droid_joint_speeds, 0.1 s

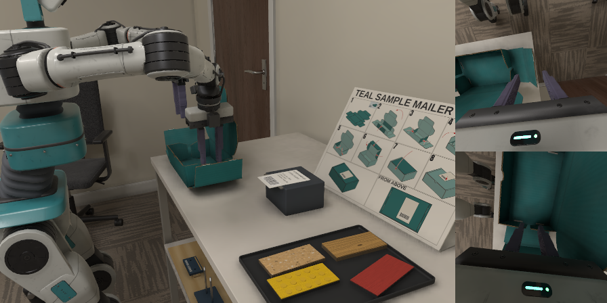R joints 97 36 -108 98 97 -67 150, 474 -129 78, 2 15 -99, 100 -1 2, 37. L joints 103 40 -102 98 100 -84 55, 477 189 157, 1 -1 -100, 2 100 -1, 62. Torso joints 361. Base. Camera 146 -1130 462, 34 88 -33, 93 -37 -5

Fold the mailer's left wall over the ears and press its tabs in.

[0.01, 0.00, 0.00, 0.00, 0.01, -0.01, 0.00, 0.70, 0.14, 0.50, -0.13, 0.06, -0.01, -0.03, -0.44, 0.51, -0.004, 0.000, 0.000, 0.00]
